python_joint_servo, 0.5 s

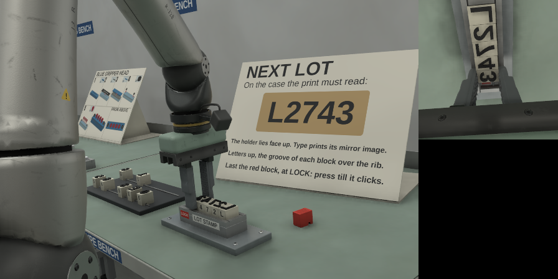R joints -33 9 -4 122 1 49 119, 381 194 905, 0 0 -100, -100 1 0, 27. Torso joints 417. Camera -65 -405 1150, 61 77 -19, 76 -64 -10
arm.servo_j([-0.580, 0.156, -0.071, 2.135, 0.020, 0.847, 2.074])
arm.gripper.move(0.027)
torso.move(0.417)

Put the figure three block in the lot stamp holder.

arm.servo_j([-0.579, 0.161, -0.072, 2.128, 0.019, 0.858, 2.073])
arm.gripper.move(0.044)
